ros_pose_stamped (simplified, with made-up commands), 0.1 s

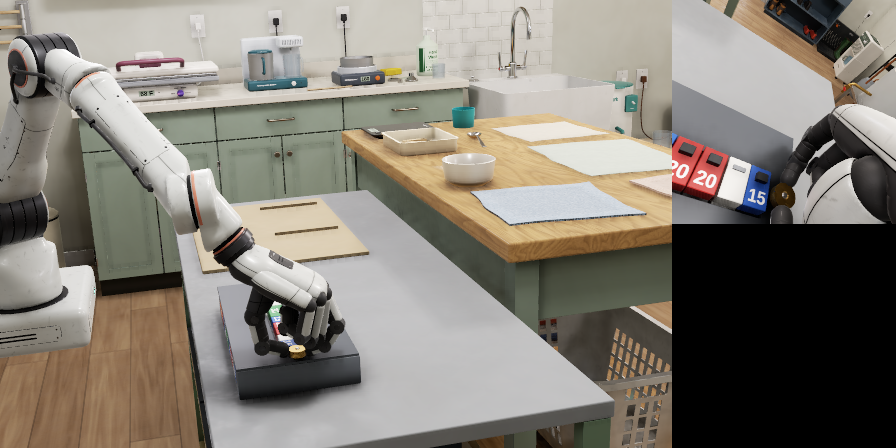R 520 -498 54, -1 0 -100, 97 -25 -1, 11, tips 23 44 154, 27 88 157, 9 64 89, -14 60 80, -31 60 72. Base. Camera 334 -1684 605, 20 94 -27, 97 -23 -5
pose: {position: {x: 0.5203, y: -0.4978, z: 0.0539}, orientation: {x: -0.791, y: -0.611, z: 0.005, w: 0.002}}
gripper: {position: 0.0106}
thumb: {thumb_x: 0.0226, thumb_y: 0.0441, thumb_z: 0.1541}
index: {index_x: 0.0266, index_y: 0.0879, index_z: 0.1565}
middle: {middle_x: 0.0090, middle_y: 0.0641, middle_z: 0.0887}
ring: {ring_x: -0.0141, ring_y: 0.0605, ring_z: 0.0796}
little: {little_x: -0.0312, little_y: 0.0597, little_z: 0.0722}
base: {forward: 0.0000, left: 0.0000, turn_left: 0.000}

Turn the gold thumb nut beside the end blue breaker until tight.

pose: {position: {x: 0.5211, y: -0.4975, z: 0.0549}, orientation: {x: -0.738, y: -0.675, z: 0.001, w: 0.004}}
gripper: {position: 0.0149}
thumb: {thumb_x: 0.0225, thumb_y: 0.0396, thumb_z: 0.1546}
index: {index_x: 0.0260, index_y: 0.0913, index_z: 0.1565}
middle: {middle_x: 0.0090, middle_y: 0.0636, middle_z: 0.0901}
ring: {ring_x: -0.0142, ring_y: 0.0601, ring_z: 0.0798}
little: {little_x: -0.0309, little_y: 0.0591, little_z: 0.0732}
